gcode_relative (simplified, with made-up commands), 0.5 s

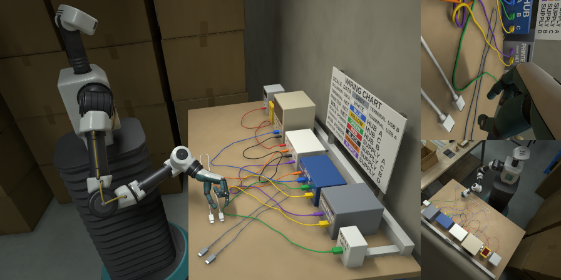R 330 -475 903, -11 -71 -70, 99 -16 0, 15, tips 15 26 124, 15 68 126, 6 43 74, -10 40 66, -21 39 60. Base. Camera 96 -1196 1658, 25 81 -53, 93 -36 -10

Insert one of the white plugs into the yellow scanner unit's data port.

G91 G1 X-0.7 Y-11.3 Z-29.1 A0.1 B0.0 C-2.8 S14.7
